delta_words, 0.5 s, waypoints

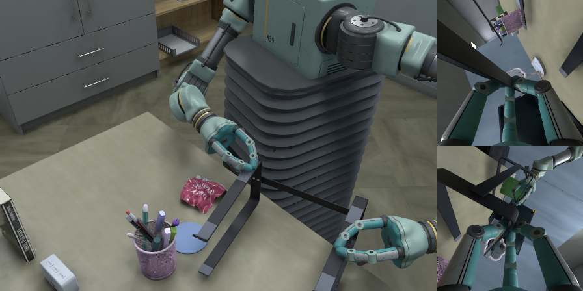R 71 633 712, 61 19 -77, 5 -98 -20, 1, tips 0 -12 146, 6 3 146, -5 4 146. L 232 646 496, -99 11 -11, 10 99 8, 0, tips 0 10 146, 5 -4 145, -5 -4 145. Camera 803, 0 63 78, 100 -1 0

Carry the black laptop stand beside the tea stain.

R left 11 up 153 away 4 tipaway 0 open 26t500523485i471484474m527483475 L left 9 up 154 away 3 tipaway 0 open 28t500475484i473517475m527516476
